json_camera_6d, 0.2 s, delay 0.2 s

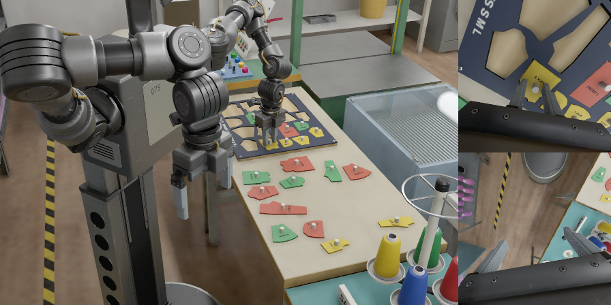R -45 83 988, 1 84 54, 65 -42 64, 110. L 149 -43 1936, 1 84 54, 77 -35 53, 30. Base. Camera 1033, -1 -84 -54
{"right": {"position": [-0.045, 0.083, 0.988], "rotation": [-0.763, -0.340, 0.549, 0.646, -0.418, 0.639], "gripper": 0.110}, "left": {"position": [0.149, -0.043, 1.936], "rotation": [-0.632, -0.409, 0.658, 0.775, -0.348, 0.528], "gripper": 0.030}, "base": [0.000, 0.000, 0.000]}

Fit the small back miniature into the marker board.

{"right": {"position": [-0.045, 0.082, 0.988], "rotation": [-0.763, -0.340, 0.549, 0.646, -0.418, 0.639], "gripper": 0.110}, "left": {"position": [0.149, -0.046, 1.934], "rotation": [-0.632, -0.408, 0.658, 0.775, -0.348, 0.528], "gripper": 0.032}, "base": [0.000, 0.000, 0.000]}
